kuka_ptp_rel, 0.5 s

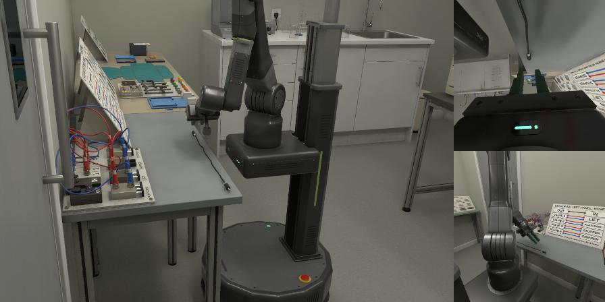R joints -40 32 132 -43 64 -14, 307 -30 73, 1 -79 -62, 100 1 0, 23. Torso joints 364. Base. Camera 650 1490 590, -27 -89 -38, -96 28 4

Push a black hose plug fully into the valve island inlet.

PTP_REL {A1 9.72, A2 7.07, A3 4.55, A4 -13.77, A5 -8.87, A6 8.92}
